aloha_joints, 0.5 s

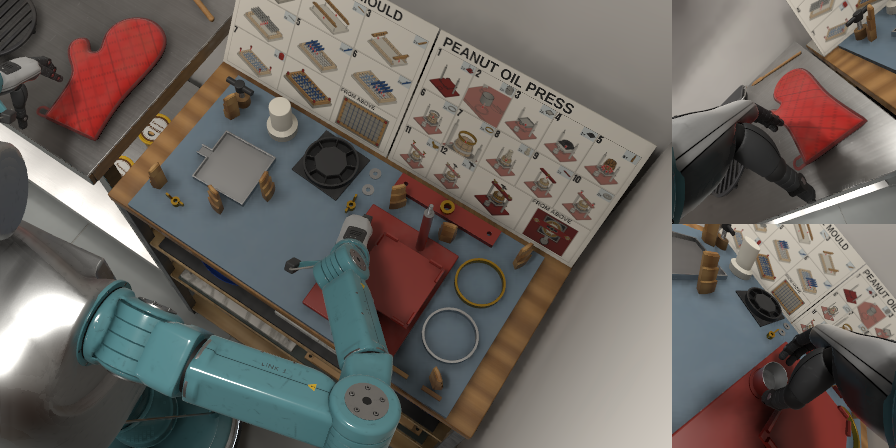R joints 19 90 -45 122 40 -34 53, 397 -393 75, 2 1 -100, 100 10 2, 55, tips 15 11 124, 21 81 125, 4 81 126. L joints 11 39 -8 134 28 -92 31, 415 282 122, 0 0 -100, -100 0 0, 96, tips 15 12 123, 21 -106 124, 4 -106 125. Torso joints 362. Base. Camera -57 -578 1387, 34 16 -92, 42 -91 -1
[0.193, 0.683, -0.134, 2.333, 0.488, -1.610, 0.536, 1.00, 0.015, 0.012, 0.123, 0.021, -0.106, 0.124, 0.004, -0.106, 0.125, 0.338, 1.575, -0.792, 2.131, 0.691, -0.601, 0.927, 0.57, 0.015, 0.011, 0.124, 0.021, 0.081, 0.125, 0.004, 0.081, 0.126, 0.362, 0.000, 0.000, 0.000]

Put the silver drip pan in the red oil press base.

[0.193, 0.683, -0.134, 2.333, 0.488, -1.610, 0.536, 1.00, 0.015, 0.012, 0.123, 0.021, -0.106, 0.124, 0.004, -0.106, 0.125, 0.353, 1.608, -0.775, 2.155, 0.743, -0.611, 0.908, 0.58, 0.015, 0.012, 0.124, 0.021, 0.082, 0.125, 0.004, 0.083, 0.125, 0.362, 0.000, 0.000, 0.000]
